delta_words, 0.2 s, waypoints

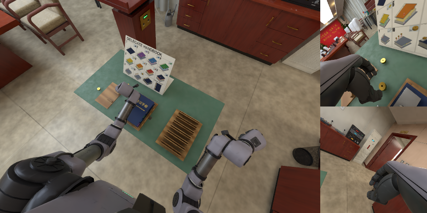R 440 584 82, 37 91 17, 83 -41 37, 15, tips 15 31 125, 22 61 125, 5 62 125, -12 62 121, -31 63 110. L -260 751 430, 0 100 0, 64 0 -77, 42, tips 15 -18 124, 23 -74 125, 5 -75 125, -11 -40 66, -27 -38 59. Base. Camera 807, 0 92 39, 100 0 0

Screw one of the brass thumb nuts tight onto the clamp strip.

R right 0t500500500i500500500m500501500r500499500l500500500 L down 11 away 1 tipaway 0 close 12t501494499i500503500m500503500r500500500l500500499
